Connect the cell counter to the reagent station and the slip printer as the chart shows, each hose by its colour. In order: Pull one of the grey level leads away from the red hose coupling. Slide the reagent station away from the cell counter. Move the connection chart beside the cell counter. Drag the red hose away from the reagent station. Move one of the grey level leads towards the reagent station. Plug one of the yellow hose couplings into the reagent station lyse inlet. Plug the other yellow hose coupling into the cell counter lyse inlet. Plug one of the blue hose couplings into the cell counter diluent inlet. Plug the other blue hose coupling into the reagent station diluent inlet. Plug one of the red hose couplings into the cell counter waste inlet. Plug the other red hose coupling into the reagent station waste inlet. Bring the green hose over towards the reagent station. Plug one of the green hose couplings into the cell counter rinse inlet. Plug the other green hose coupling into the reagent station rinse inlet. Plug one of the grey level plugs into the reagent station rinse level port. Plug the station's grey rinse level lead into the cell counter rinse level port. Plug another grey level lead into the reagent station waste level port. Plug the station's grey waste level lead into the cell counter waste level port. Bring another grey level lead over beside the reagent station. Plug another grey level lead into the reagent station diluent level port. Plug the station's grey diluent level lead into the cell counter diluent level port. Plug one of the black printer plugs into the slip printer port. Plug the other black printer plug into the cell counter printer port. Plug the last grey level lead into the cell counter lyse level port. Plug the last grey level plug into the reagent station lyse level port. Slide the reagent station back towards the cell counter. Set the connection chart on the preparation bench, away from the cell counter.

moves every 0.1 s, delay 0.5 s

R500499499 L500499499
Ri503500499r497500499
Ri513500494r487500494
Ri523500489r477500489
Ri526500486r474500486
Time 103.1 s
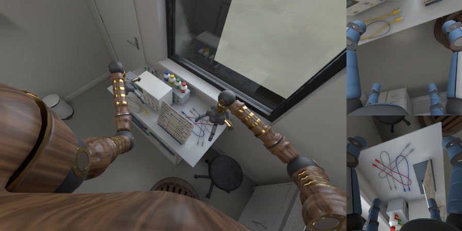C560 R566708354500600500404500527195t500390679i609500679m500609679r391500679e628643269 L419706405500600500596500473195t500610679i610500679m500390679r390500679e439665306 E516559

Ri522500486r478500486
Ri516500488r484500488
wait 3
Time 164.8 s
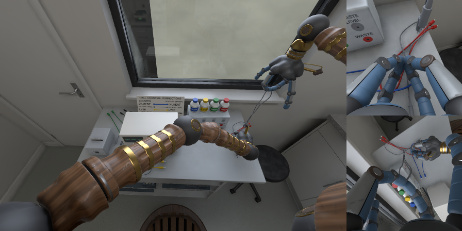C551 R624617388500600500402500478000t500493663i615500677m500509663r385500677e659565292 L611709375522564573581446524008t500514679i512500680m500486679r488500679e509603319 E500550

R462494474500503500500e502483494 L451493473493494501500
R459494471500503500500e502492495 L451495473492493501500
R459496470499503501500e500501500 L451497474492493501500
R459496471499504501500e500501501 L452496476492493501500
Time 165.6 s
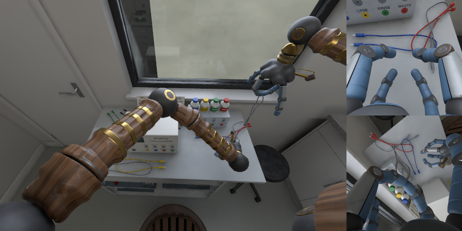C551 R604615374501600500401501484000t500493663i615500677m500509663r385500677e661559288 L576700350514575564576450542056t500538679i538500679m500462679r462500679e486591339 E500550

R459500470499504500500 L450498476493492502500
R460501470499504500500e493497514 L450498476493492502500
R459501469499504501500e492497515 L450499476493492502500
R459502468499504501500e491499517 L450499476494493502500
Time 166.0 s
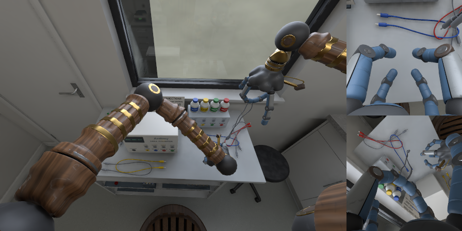C551 R586615361500600501400500490000t500493663i615500677m500509663r385500677e661557290 L555699340507582556571457555056t500538679i538500679m500462679r462500679e472590345 E500550

R460504469500504501500e487498520 L451499476495494502500
R461507469500503501500e488499520 L458499480496495502500
R463512469499503501500 L469499484497496502500
R476523474 L482499490
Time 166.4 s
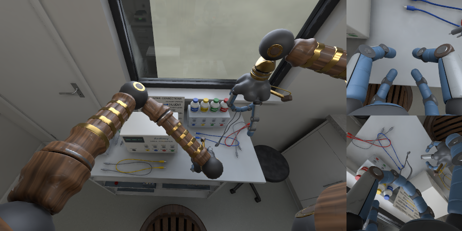C551 R570616348500600500400500497000t500493663i615500677m500509663r385500677e658556295 L534699329499588548565464567056t500538679i538500679m500462679r462500679e457592348 E500550

R492535481 L493500496
R510540487e509528488
R522539492e518526475
R529536495e521523466 Le499499501
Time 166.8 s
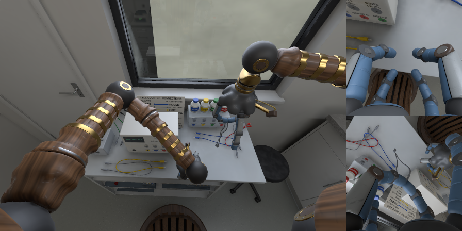C551 R554620335500600501400500502000t500493663i615500677m500509663r385500677e653554304 L517698321495590543561469573056t500538679i538500679m500462679r462500679e446593349 E500550

R534532496e520521461
R537527497e520515457
R540523497e520509453
R542521496
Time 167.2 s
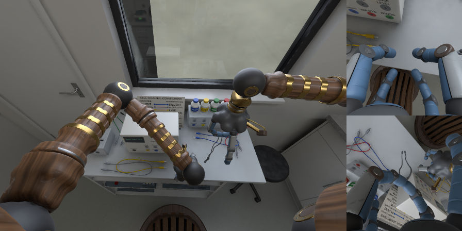C551 R556637329500600500400500503000t500493663i615500677m500509663r385500677e656565300 L515699320494590542561470574056t500538679i538500679m500462679r462500679e446593348 E500550

R544519496
R544519496 L499499499
R542521496
R540524496e506505463
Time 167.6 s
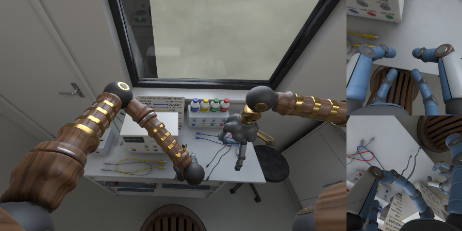C551 R573650329499600499400499502000t500493663i615500677m500509663r385500677e665572281 L515699320494590542561470574056t500538679i538500679m500462679r462500679e445593349 E500550

R539526497e504504468
R537528497
R535531497
R534533497
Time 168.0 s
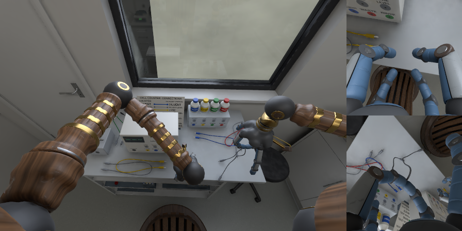C551 R592659328499600499400499502000t500493663i615500677m500509663r385500677e671575260 L515699320494590542561470574056t500538679i538500679m500462679r462500679e445592349 E500550

R532534497
R530536497
R528538497
R525539498
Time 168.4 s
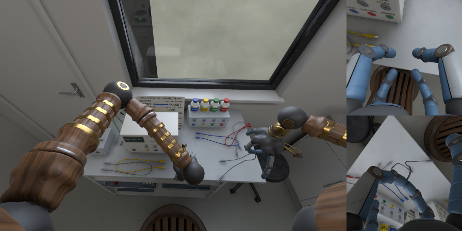C551 R609672327499600499400499502000t500493663i615500677m500509663r385500677e672578247 L515698320494590542561470574056t500538679i538500679m500462679r462500679e445592349 E500550

R522541498
R520543498e496519499
R517544498
R514543498
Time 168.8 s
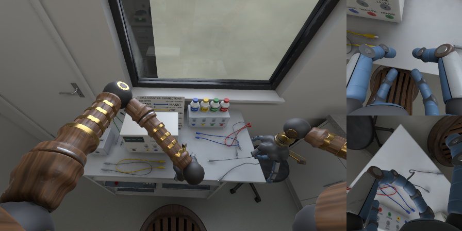C551 R623689326499600499400499502000t500493663i615500677m500509663r385500677e671585240 L515698320494590542561470574056t500538679i538500679m500462679r462500679e445592349 E500550

R510542498
R507534498
R503524499
R501514499
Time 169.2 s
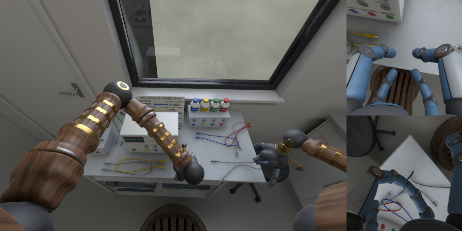C551 R633708326499600499400499502000t500493663i615500677m500509663r385500677e669594238 L515699320494590542561470574056t500538679i538500679m500462679r462500679e445592349 E500550

hold
hold
hold
hold
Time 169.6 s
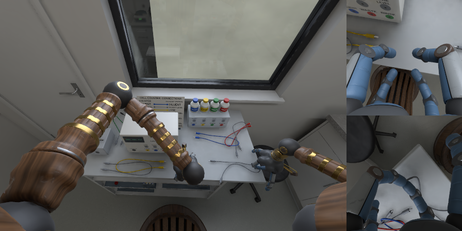C551 R636724326499600499400499502000t500493663i615500677m500509663r385500677e666603239 L515699320494590542561470574056t500538679i538500679m500462679r462500679e445592349 E500550

hold
R499499500
R499499501 L499500500
hold
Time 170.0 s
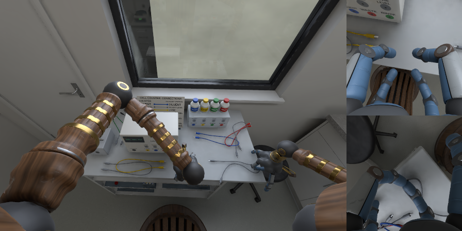C551 R637725326500600500400500502000t500493663i615500677m500509663r385500677e666604239 L515699320494590542561470574056t500538679i538500679m500462679r462500679e445592349 E500550

L499500499
hold
hold
R493488500
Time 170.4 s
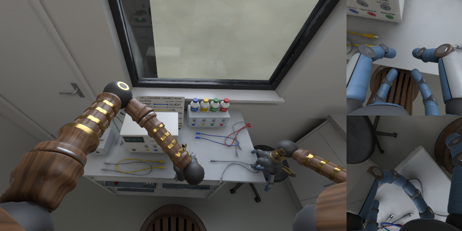C551 R637725326500600500400500502000t500493663i615500677m500509663r385500677e666604239 L515699320494590542561470574056t500538679i538500679m500462679r462500679e445592349 E500550

R485476502
R479465503
R475458505
R473456509
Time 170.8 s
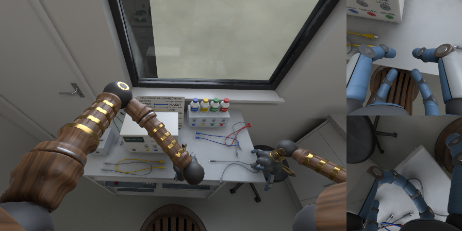C551 R637725326500600500400500502000t500493663i615500677m500509663r385500677e666604240 L515699320494590542561470574056t500538679i538500679m500462679r462500679e445593349 E500550

R471459514
R470463520
R469466524
R470469528e498492540
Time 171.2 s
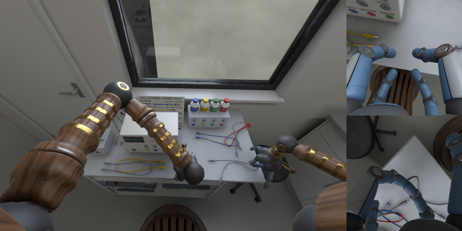C551 R629711328500600500400500503000t500493663i615500677m500509663r385500677e668598241 L515699320494590542561470574056t500538679i538500679m500462679r462500679e445593349 E500550

R470471530e496492543
R469473532
R469474533
R470475534
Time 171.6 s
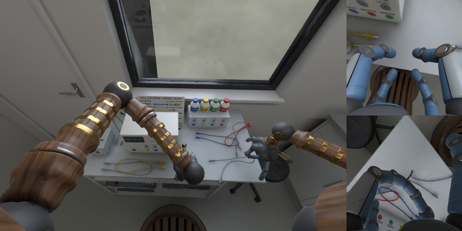C551 R616695336500600500400500503000t500493663i615500677m500509663r385500677e669593252 L515699320494590542561470574056t500538679i538500679m500462679r462500679e445593349 E500550

R470476534
R471477535
R473477537e483491544
R478478539e482489542
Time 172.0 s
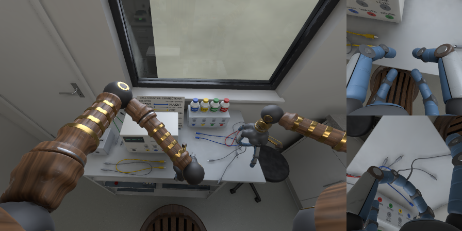C551 R603683350500600499400500503000t500493663i615500677m500509663r385500677e666590270 L515699320494590542561470574056t500538679i538500679m500462679r462500679e445593349 E500550

R486482537
R508497518
R530512495
R538521478
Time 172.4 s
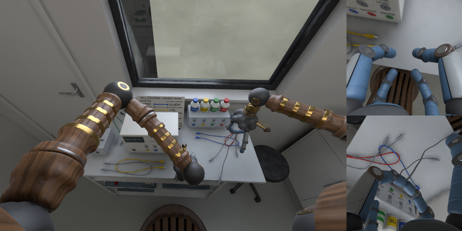C551 R591673366500600499400500503000t500493663i615500677m500509663r385500677e659587289 L515699320494590542561470574056t500538679i538500679m500462679r462500679e445593349 E500550

R536523470e515509464
R533523467e515507461
R531523467e512509462
R529523467e510508463
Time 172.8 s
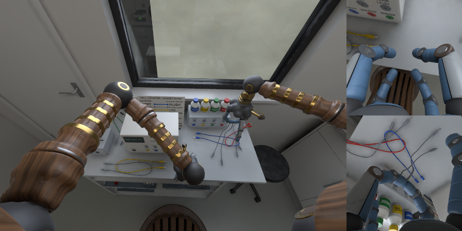C551 R594672374500600499400500502000t500493663i615500677m500509663r385500677e658586292 L515699319494591542561470574056t500538679i538500679m500462679r462500679e446592348 E500550

R529524467e509507462
R529525466e507508463
R528527466e505509464
R527529468e503509466
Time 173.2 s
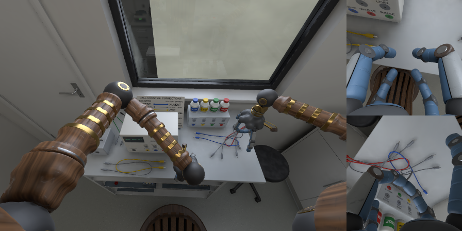C551 R609682362499600500400499502000t500493663i615500677m500509663r385500677e664590276 L515699320494590542561470574056t500538679i538500679m500462679r462500679e445593349 E500550

R525531470
R521534472
R518538475
R514541479
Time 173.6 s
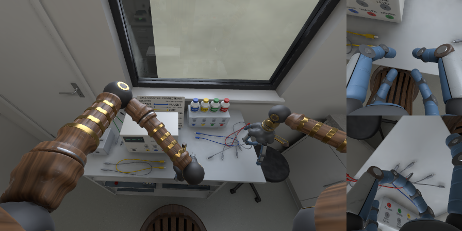C551 R622694348499600500400499502000t500493663i615500677m500509663r385500677e668593258 L515699320494591542561470574056t500538679i538500679m500462679r462500679e445592349 E500550

R509540483
R506532487
R503521491
R502510495
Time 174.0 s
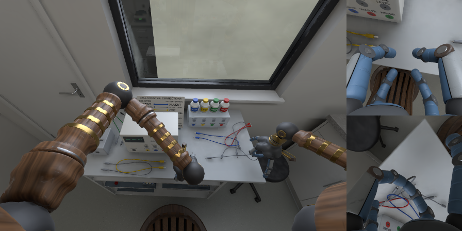C551 R632710336499600500400499502000t500493663i615500677m500509663r385500677e667599246 L515699320494590542561470574056t500538679i538500679m500462679r462500679e445593349 E500550

hold
hold
hold
hold
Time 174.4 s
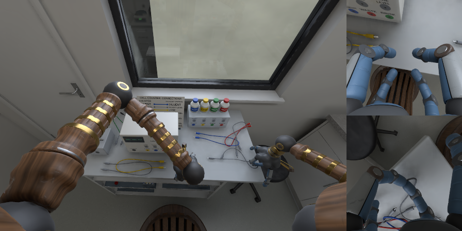C551 R636725330499600500400499502000t500493663i615500677m500509663r385500677e665606242 L515699320494590542561470574056t500538679i538500679m500462679r462500679e445592349 E500550

Rt500508493r500500501
Rt500503495i508500496m500494493r495500498
Rt500492498i517500491m500505497r484500491
Rt500485500i523500486m500513500r478500487
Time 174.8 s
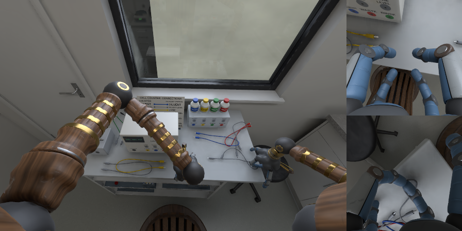C551 R636725330500600500400500502000t500493663i615500677m500509663r384500677e665607242 L515699320494590542561470574056t500538679i538500679m500462679r462500679e445593349 E500550

Rt500484501i518500489m500515501r476500484
Rt500490502i514500490r483500487
Rt500497500i510500492m500505501
Ri506500495
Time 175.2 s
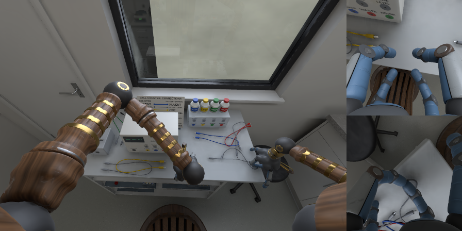C551 R636725330500600500400500502000t500491662i622500674m500509661r379500675e665607242 L515699320494590542561470574056t500538679i538500679m500462679r462500679e445593349 E500550

hold
hold
R499497499
R499488499
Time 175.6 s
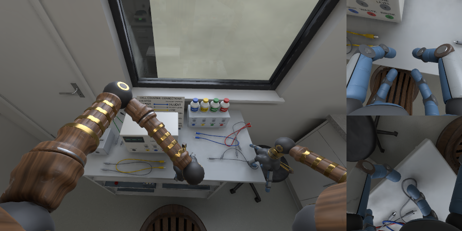C551 R636725330500600500400500502027t500476663i643500660m500523662r356500659e665607242 L515699320494590542561470574056t500538679i538500679m500462679r462500679e445593349 E500550

R497477500500501500500
R491469508500504500500
R483467518500507500500e503490518
R474474527500510499500
R468483534500512500500
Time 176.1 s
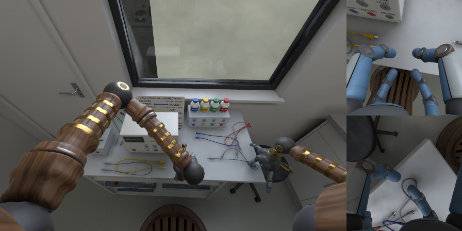C551 R636725330500600500400500502027t500477663i646500657m500523663r354500657e665607242 L515699320494590542561470574056t500538679i538500679m500462679r462500679e445593349 E500550

R466489536500514500500
R467491536500516500500
R466492536500516500500
R465493536500516500500
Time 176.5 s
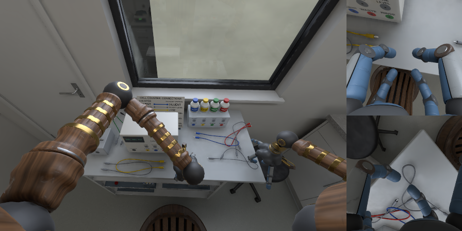C551 R631712336500600500401500510027t500477663i646500657m500523663r354500657e666602248 L515699320494590542561470574056t500538679i538500679m500462679r462500679e445593350 E500550

R465494536501515499500e483512544
R466495536501514499500e481510543
R466496536501513500500e478511542
R469498533501511500500e478510538
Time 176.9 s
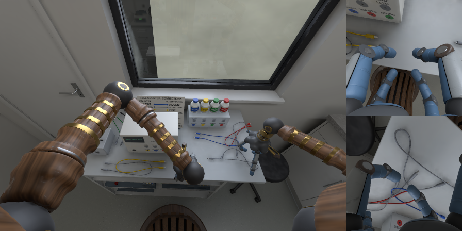C551 R617707351500600500405500533027t500477663i646500657m500523663r354500657e662609264 L515699320494590542561470574056t500538679i538500679m500462679r462500679e445593349 E500550

R478505522501507500500
R489510511501503500500
R496507503501501500500
hold
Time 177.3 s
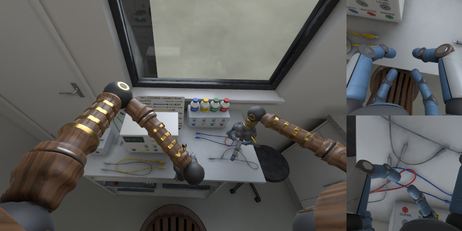C551 R602705367500600499415501553027t500477663i646500657m500523663r354500657e653614283 L515699320494590542561470574056t500538679i538500679m500462679r462500679e445593349 E500550

hold
R499499499
R498501499
R499510500
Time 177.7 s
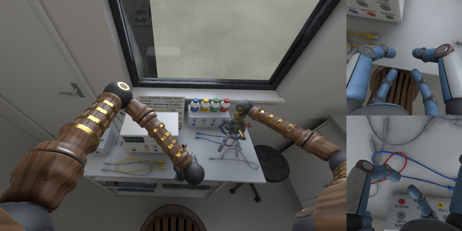C551 R594708376500600499421501561027t500477663i646500657m500523663r354500657e648617289 L515699320494590542561470574056t500538679i538500679m500462679r462500679e446593348 E500550

R500521501
R500533501
R500540501e487517503
R499535500501499500500e489514503
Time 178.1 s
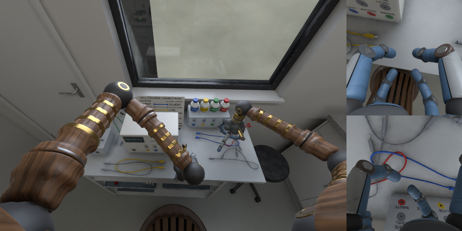C551 R594708376500600500421500561027t500477663i646500657m500523663r354500657e648617289 L515699320494590542561470574056t500538679i538500679m500462679r462500679e445593349 E500550

R499524499e492510502
R499511498
R500502499
hold
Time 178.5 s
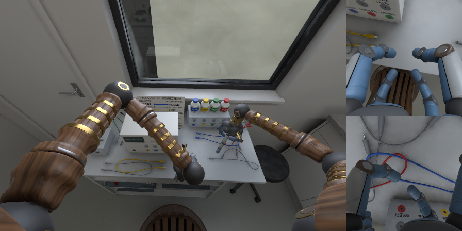C551 R594720377500600499421500561027t500477663i646500657m500523663r354500657e644623290 L515699320494590542561470574056t500538679i538500679m500462679r462500679e445593349 E500550

Rt500499501
Rt500502501m500498501
Rt500504501m500496501
hold
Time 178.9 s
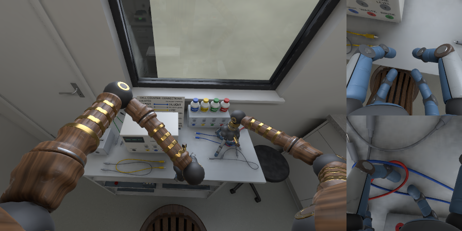C551 R594729377500600500420500560026t500477662i646500657m500523662r354500657e642625290 L515699320494590542561470574056t500538679i538500679m500462679r462500679e445593349 E500550

Rt500504501m500496501
Rt500504501m500496501
Rt500504501m500496501
Rt500504500m500495500
Rt500505500m500495500
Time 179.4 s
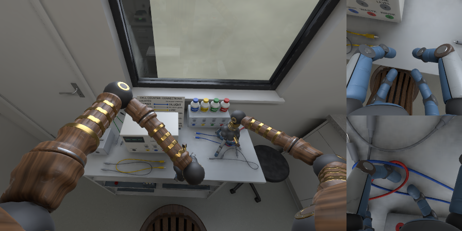C551 R595729377500600500420500560021t500480662i646500657m500521662r354500657e642625290 L515699320494590542561470574056t500538679i538500679m500462679r462500679e446593349 E500550

Rm500496500
Rt500504501m500496501
Rt500504501m500496501
Rt500504501m500496501
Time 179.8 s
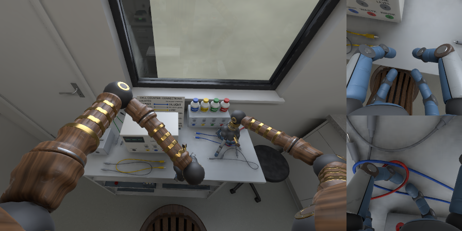C551 R595729377500600500420500560011t500485662i646500657m500516663r354500657e642625290 L515699320494590542561470574056t500538679i538500679m500462679r462500679e446593349 E500550

Rt500501499m500499499
Rt500504497i498500501m500493496r502500502
Rt500507494i494500505m500489492r504500504
Rt500509494i492500506m500486491r508500506
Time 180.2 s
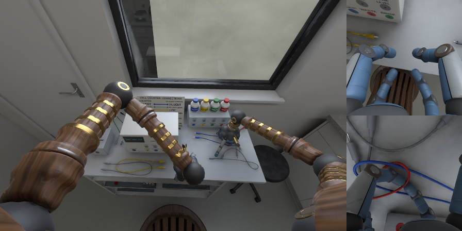C551 R595729377500600501420500560002t500490663i646500657m500511663r354500657e642625290 L515699320494590542561470574056t500538679i538500679m500462679r462500679e446593349 E500550

Ri492500506r508500506
R499498498i492500506r508500506
R499496498i492500506r508500506
R499494499i492500506r508500506
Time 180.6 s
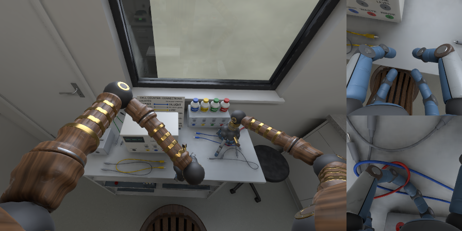C551 R595729378500600500420500560001t500490663i644500659m500511663r355500658e642625290 L515699320494590542561470574056t500538679i538500679m500462679r462500679e446593349 E500550

R498490498i492500505m500487490r508500506
R495483494i492500505r508500505
R492475489500501500500i492500505r508500505
R488469483i492500505r508500505
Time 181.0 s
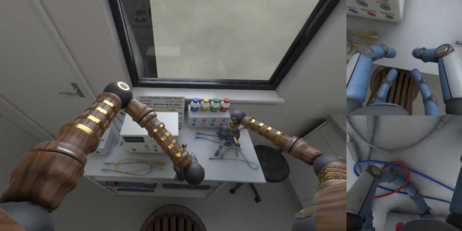C551 R595728377500600501420500560000t500491663i637500664m500511663r360500662e643625290 L515699320494590542561470574056t500538679i538500679m500462679r462500679e446593349 E500550

R484465479i491500505r508500505e510489495
R485463479499498500500i494500503r508500504e510486497
R487461482499496500500r508500504e510484499
R489459484499495500500i497500501r507500504e510483500
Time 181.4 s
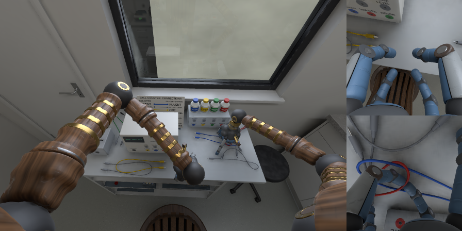C551 R593723376500600501420500560000t500491663i628500671m500511663r369500669e645623288 L515699320494590542561470574056t500538679i538500679m500462679r462500679e445592349 E500550

R491458485499494500500i497500501e510482500
R493457487499494501500e509480502
R494456489499494501500
R496456491499494500500
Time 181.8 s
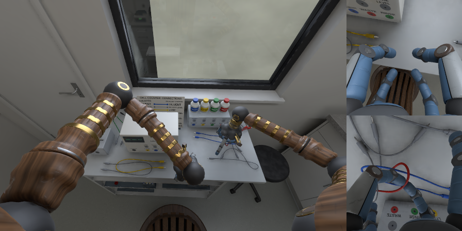C551 R588708368500600501420500560000t500491663i619500676m500511663r379500674e650618285 L515699320494590542561470574056t500538679i538500679m500462679r462500679e445593349 E500550

R498456494499494500500
R500455497499493500500
R501455499499492500500e506474507
R502456500499492500500e505472508
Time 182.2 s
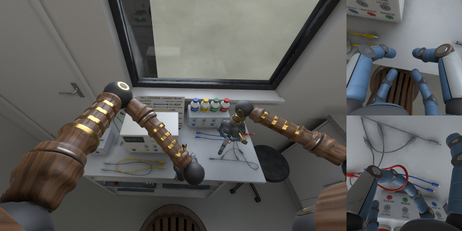C551 R584689362500600501415499552000t500491663i616500677m500511663r384500677e655609284 L515699320494590542561470574056t500538679i538500679m500462679r462500679e445592349 E500550

R503456502500493500500e505472507
R504456503500493500500
R504455502499492500500
R505455502499492500500
